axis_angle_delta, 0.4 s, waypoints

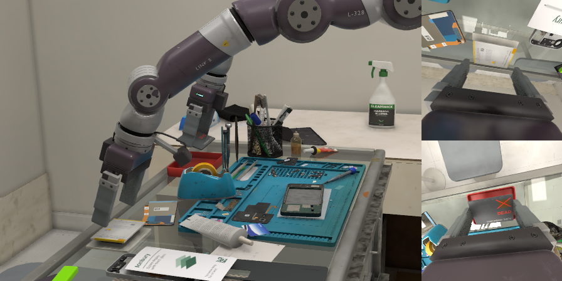R 674 -21 82, 30 0 -95, 0 -100 0, 90. L 669 393 60, 33 0 -94, 0 100 0, 94. Base. Camera 121 1414 486, 33 -91 -26, -94 -33 -3

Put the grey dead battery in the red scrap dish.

right position: -0.1 -0.1 -4.4; rotation: -0.21 -0.98 -0.01 0.8; gripper: 8.1
left position: 0.2 0.0 -2.2; rotation: 0.22 -0.52 0.82 0.6
base: 0.0 0.0 0.0
